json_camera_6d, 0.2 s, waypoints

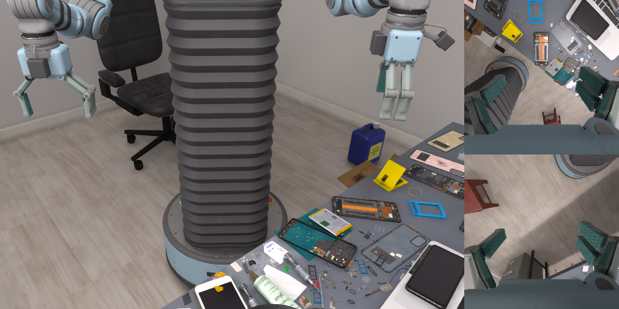R -371 -86 823, 0 85 53, 100 -1 2, 120. L 297 -97 737, 0 85 53, -18 52 -84, 120. Camera 568, 0 -85 -53
{"right": {"position": [-0.371, -0.086, 0.823], "rotation": [-0.027, -0.527, 0.849, 1.000, -0.014, 0.023], "gripper": 0.120}, "left": {"position": [0.297, -0.097, 0.737], "rotation": [0.984, 0.092, -0.150, -0.176, 0.519, -0.836], "gripper": 0.120}}

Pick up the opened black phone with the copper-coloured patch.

{"right": {"position": [-0.371, -0.073, 0.832], "rotation": [-0.027, -0.527, 0.849, 1.000, -0.014, 0.023], "gripper": 0.120}, "left": {"position": [0.297, -0.084, 0.745], "rotation": [0.984, 0.092, -0.150, -0.176, 0.519, -0.836], "gripper": 0.120}}
